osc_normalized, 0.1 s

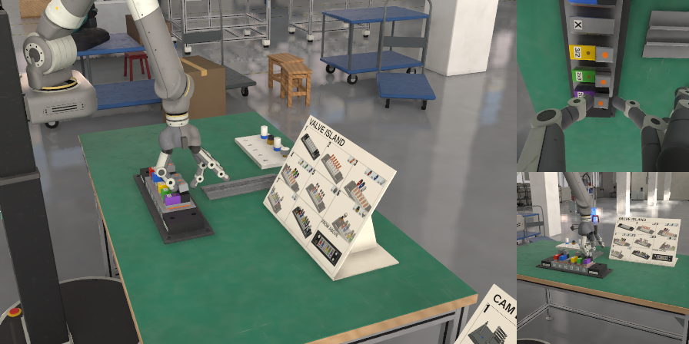R 306 -391 109, 0 -8 -100, 99 -12 1, 32, tips 0 -29 176, 30 120 161, 0 27 178, -30 117 164. Base. Camera -183 -1741 809, 43 80 -42, 88 -47 0

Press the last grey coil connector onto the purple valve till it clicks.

[-0.004, 0.003, -0.001, -0.013, 0.000, 0.003, 0.57, 0.000, 0.000, 0.000, 0.000, 0.008, -0.003, 0.000, 0.000, 0.000, 0.000, 0.018, -0.013, 0.000, 0.000, 0.000]
